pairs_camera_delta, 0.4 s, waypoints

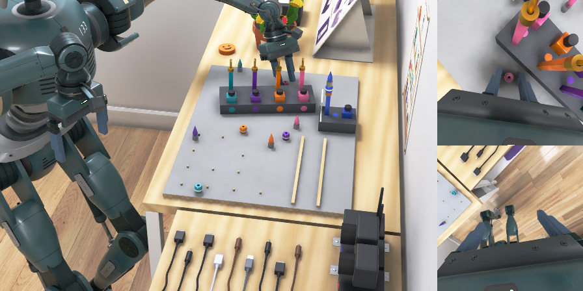R -281 -8 1497, 1 81 59, -60 48 -64, 110. L 199 -196 2164, 23 94 23, -85 31 -42, 35. Base. Camera 1967, -1 -81 -59

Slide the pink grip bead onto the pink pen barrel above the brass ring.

L: position x=+0 y=+7 z=+6 rotation rx=+0.0 ry=+0.0 rz=+0.0 | base forward=+0 left=+0 turn_left=+0.0
